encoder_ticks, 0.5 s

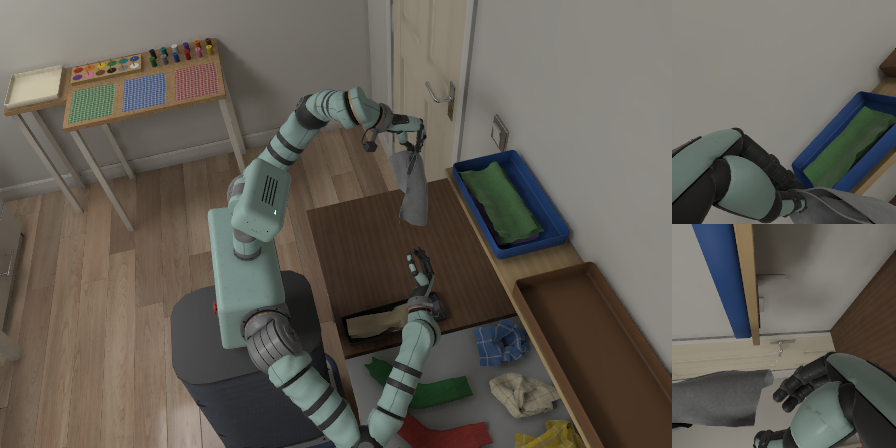R joints 37 55 -19 119 143 -33 88, 462 -92 1131, -19 78 60, 68 54 -50, 30, tips 13 18 105, 18 61 106, 3 61 106. L joints 137 44 -60 76 121 -128 104, 505 35 1369, 26 0 -96, -96 0 -26, 0, tips 13 -31 105, 18 -41 105, 7 -40 106. Torso joints 203. Base. Camera 181 -884 2262, 8 64 -76, 97 -22 -9
2469,2672,1836,3403,3675,1678,3055,30,13,18,105,18,61,106,3,61,106,3611,2547,1367,2909,3426,593,3233,0,13,-31,105,18,-41,105,7,-40,106,203,0,0,2048

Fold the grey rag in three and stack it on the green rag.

2405,2519,1829,3413,3686,1700,3105,30,12,19,105,18,61,106,3,61,106,3611,2547,1367,2909,3425,593,3233,0,15,-55,95,16,-25,98,4,-32,102,202,0,0,2048
